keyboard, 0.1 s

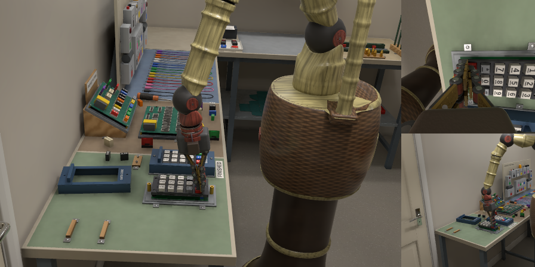R 35 734 1136, 18 98 0, -98 18 1, 0. Base. Camera 797, 2 44 90, 100 -5 0

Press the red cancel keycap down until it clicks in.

> a6 r3 w1
